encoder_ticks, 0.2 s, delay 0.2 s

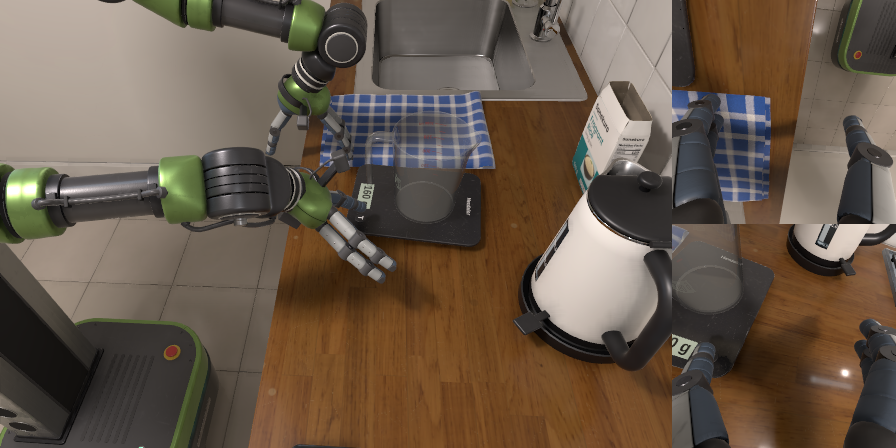R joints -15 20 65 38 -51 52, 722 -24 77, 76 1 -65, 23 -94 26, 126, tips 0 -84 141, 12 83 141, -12 83 141. L joints 0 39 37 0 -116 0, 600 221 34, 0 0 -100, -100 0 0, 126, tips 0 75 145, 12 -74 147, -12 -74 147. Torso joints 816. Camera 731 -493 627, -8 66 -74, 100 8 -5
1879,2275,2789,2480,1472,2639,126,0,-84,141,12,83,141,-12,83,141,2048,2492,2465,2048,732,2048,126,0,75,145,12,-74,147,-12,-74,147,816

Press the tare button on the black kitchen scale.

1879,2289,2722,2510,1514,2593,126,0,-84,140,12,84,140,-12,83,141,2048,2492,2465,2048,732,2048,126,0,75,145,12,-74,147,-12,-74,147,816
